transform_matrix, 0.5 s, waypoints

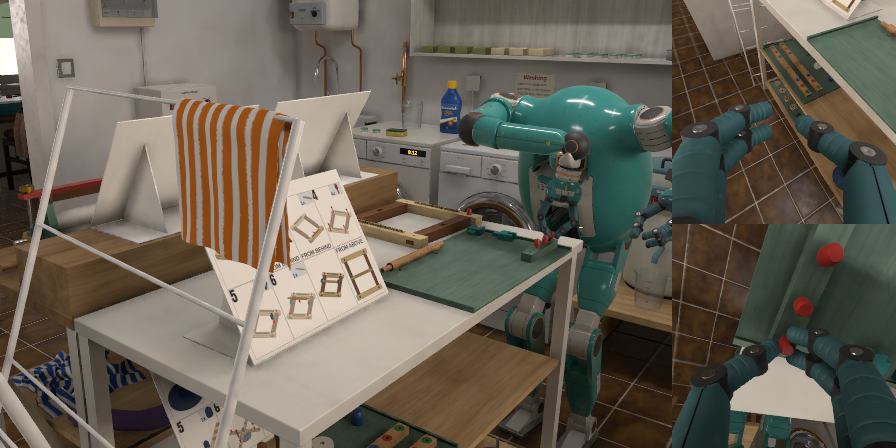R 417 113 51, 7 -13 -99, 44 -88 15, 4, tips 0 -12 144, 12 11 146, -12 9 146. L 622 395 152, 71 -38 -59, -48 -88 -1, 20, tips 0 19 145, 12 -18 146, -12 -18 146. Base. Camera 2057 804 577, -72 -64 -29, -66 75 0
right matrix: 0.893 0.445 0.069 0.417 0.450 -0.884 -0.129 0.113 0.004 0.146 -0.989 0.051; gripper: 0.004; thumb: 0.000 -0.012 0.144; index: 0.012 0.011 0.146; middle: -0.012 0.009 0.146
left matrix: 0.517 -0.475 0.712 0.622 -0.285 -0.880 -0.380 0.395 0.808 -0.007 -0.590 0.152; gripper: 0.020; thumb: 0.000 0.019 0.145; index: 0.012 -0.018 0.146; middle: -0.012 -0.018 0.146
base: 0.000 0.000 0.000

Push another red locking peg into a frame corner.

right matrix: 0.851 0.519 0.082 0.446 0.525 -0.843 -0.119 0.071 0.008 0.144 -0.989 0.123; gripper: 0.000; thumb: 0.000 -0.006 0.142; index: 0.012 0.005 0.144; middle: -0.012 0.004 0.144
left matrix: 0.516 -0.475 0.713 0.622 -0.285 -0.880 -0.380 0.396 0.808 -0.007 -0.590 0.152
